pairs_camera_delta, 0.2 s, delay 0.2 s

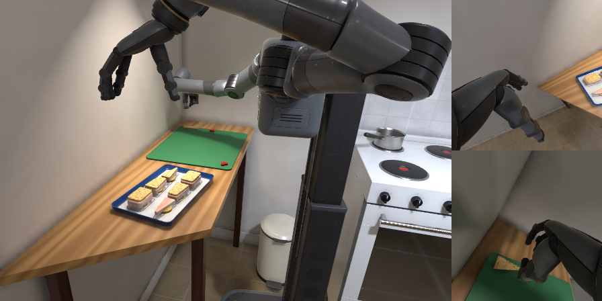R -204 -239 1729, -4 92 39, 39 -34 85, 17, tips 17 23 107, 26 70 109, 6 44 75, -13 40 67. L -157 -111 587, -4 92 39, 100 7 -7, 96, tips 17 13 122, 29 -106 123, 6 -107 125, -18 -107 121. Base. Camera 603, 5 -92 -40

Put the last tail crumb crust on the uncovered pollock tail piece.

R: position x=+0 y=+7 z=+3 rotation rx=+0.2 ry=-0.1 rz=-0.1 grip=-1 thumb thumb_x=+0 thumb_y=+0 thumb_z=+0 index index_x=+0 index_y=-1 index_z=+0 middle middle_x=+0 middle_y=+0 middle_z=+0 ring ring_x=+0 ring_y=+0 ring_z=-1 | L: position x=+0 y=+7 z=+3 rotation rx=-0.1 ry=-0.1 rz=+0.0 | base forward=+0 left=+0 turn_left=+0.0
